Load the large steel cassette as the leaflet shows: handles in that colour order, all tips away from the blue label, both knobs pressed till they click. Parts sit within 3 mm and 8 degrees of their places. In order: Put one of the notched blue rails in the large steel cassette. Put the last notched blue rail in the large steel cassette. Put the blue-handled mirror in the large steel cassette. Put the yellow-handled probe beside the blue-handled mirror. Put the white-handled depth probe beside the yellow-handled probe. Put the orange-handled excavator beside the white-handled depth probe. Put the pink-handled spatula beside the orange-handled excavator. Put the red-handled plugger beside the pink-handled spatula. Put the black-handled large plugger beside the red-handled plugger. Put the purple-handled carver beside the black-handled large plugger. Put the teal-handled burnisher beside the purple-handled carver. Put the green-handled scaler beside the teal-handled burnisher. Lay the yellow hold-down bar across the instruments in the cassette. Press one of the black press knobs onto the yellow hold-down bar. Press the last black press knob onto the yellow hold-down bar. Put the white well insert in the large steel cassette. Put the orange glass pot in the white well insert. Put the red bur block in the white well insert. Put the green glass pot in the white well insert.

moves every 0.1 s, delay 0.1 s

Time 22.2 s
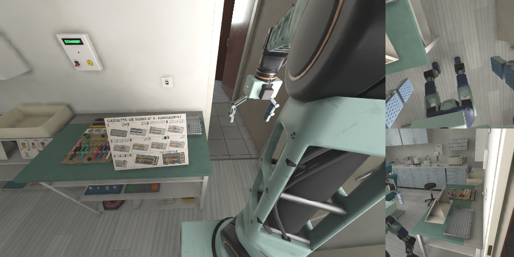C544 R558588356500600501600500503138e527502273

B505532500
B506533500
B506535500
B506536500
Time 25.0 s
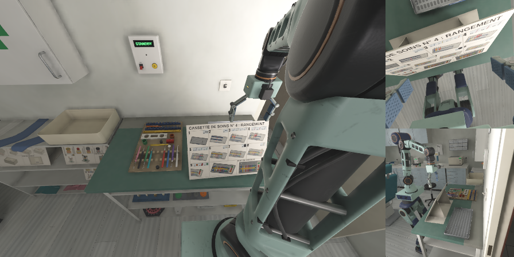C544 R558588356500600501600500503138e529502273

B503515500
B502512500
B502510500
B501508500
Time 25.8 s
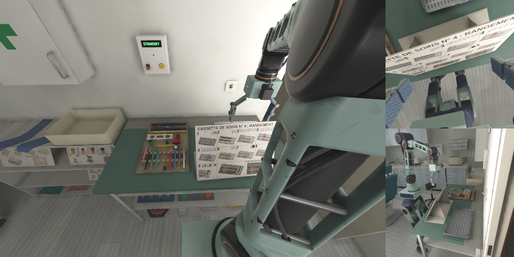C544 R558588356501600501600499503138e529502273

R484500509501497500460
R473500515501494500460
R465500520502492500460
R456500525502489500460
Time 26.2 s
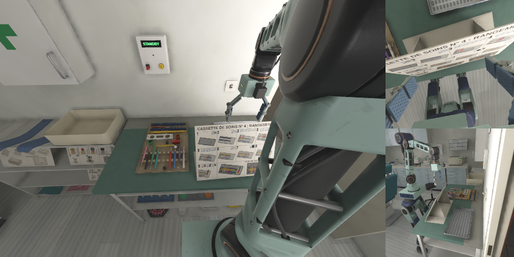C544 R550588360500600502600499509110e526503276

R449500529503486500460
R446500531504483499460
R446500531505481499460
R445502532505480499463
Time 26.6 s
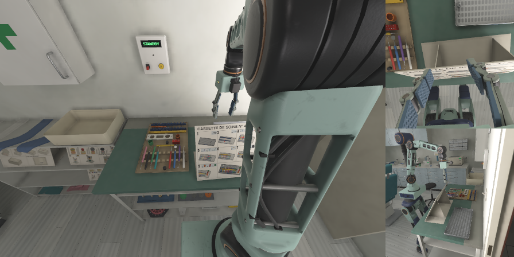C544 R528588373501600507595497531052e519505282

R446505532505479499500
R448509533505478499500e476512521
R450513534505478498500
R452518536506478497500
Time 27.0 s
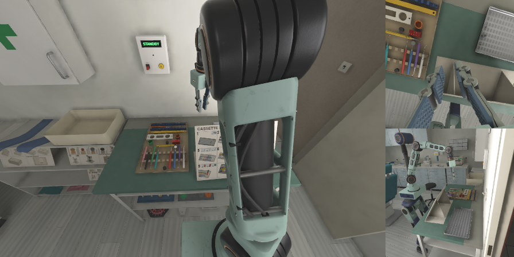C544 R505591387500599513580492559023e508511292

R455522537506477497500
R458527538506477497500
R461531538506477497500
R464536537506478496500
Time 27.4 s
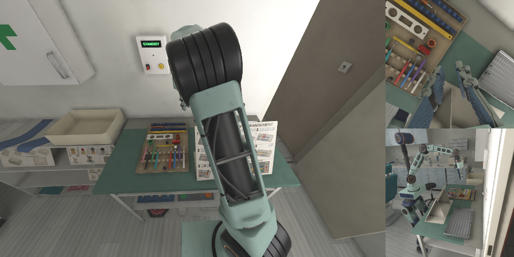C544 R485601403500598520555483582023e499521305

R468538537506479496500
R469541537506480496500
R471542537506481495500
R471544537506482495500
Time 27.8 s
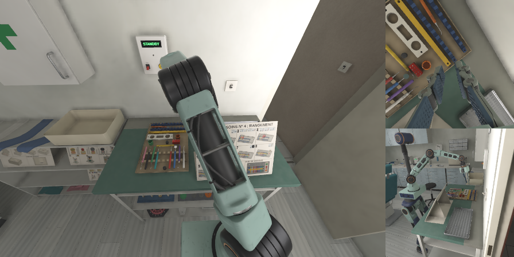C544 R471618419499596526526475593023e493536318

R473545536505484496500
R477544532505486497500
R480544527504488497500
R486540520503492498500
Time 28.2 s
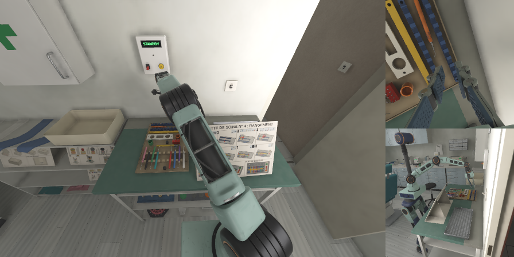C544 R459638432499595532503468595023e489557330

R491536513503496499500
R497526507
R499518503
R501509501
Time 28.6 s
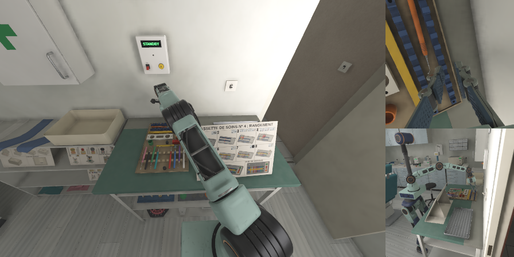C544 R456651437499594534497466594023e488567333

R501504500500500500500
hold
hold
R499506499
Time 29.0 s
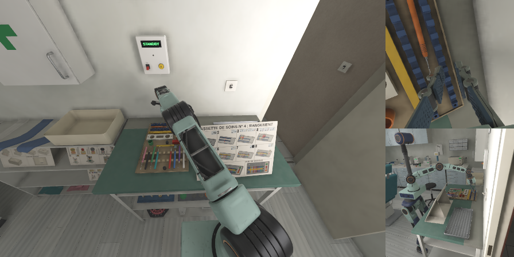C544 R456653437499594534497466594023e487567333

R498511499e495505498
R498517499501500500500e494506498
R498518499e496506499
R499516499e499506500
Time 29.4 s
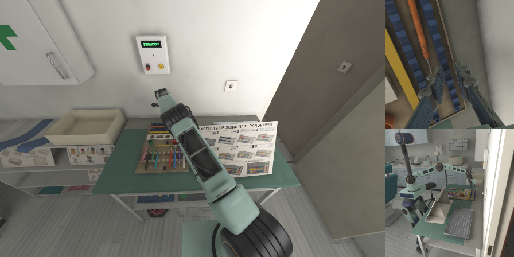C544 R455657437499594535497465594023e486569333

R500511500500500501500e499505501
R500506500e500502501
hold
hold
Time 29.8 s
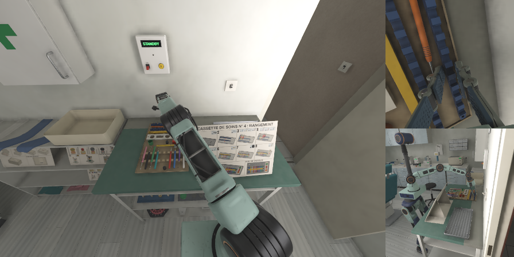C544 R455662436498594535497465594023e486571333

R500500501500500500485
hold
hold
hold
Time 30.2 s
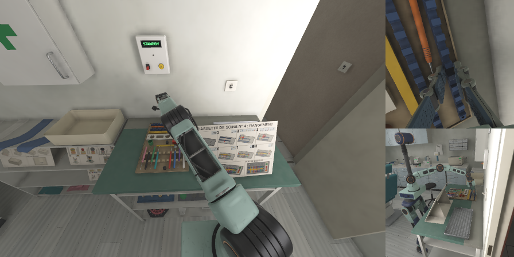C544 R455662437498594535497465594016e486571333

hold
R500501500
hold
hold
